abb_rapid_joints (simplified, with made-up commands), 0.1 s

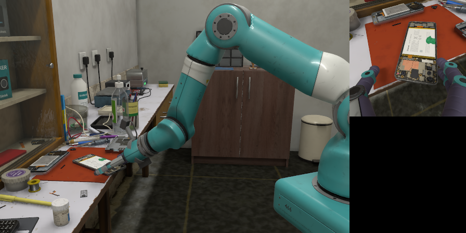R joints 44 53 107 14 -43 102, 465 -400 24, 59 -60 -54, -73 -68 -3, 91, tips 0 -52 123, 10 51 124, -10 54 122. Torso joints 435. Camera 592 433 369, -34 -91 -25, -94 35 -1
MoveAbsJ [44.0,52.7,107.0,13.6,-43.2,102.2], v10, fine, tool0;
g_MoveTo 90.6;
Set_thumb [0.0,-52.4,122.7];
Set_index [9.7,50.7,123.5];
Set_middle [-9.7,54.4,122.4];
Set_torso [434.6];

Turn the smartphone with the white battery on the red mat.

MoveAbsJ [40.8,53.1,105.6,21.5,-42.4,98.5], v400, fine, tool0;
g_MoveTo 89.0;
Set_thumb [0.0,-52.4,122.8];
Set_index [9.7,51.1,123.5];
Set_middle [-9.7,50.7,122.9];
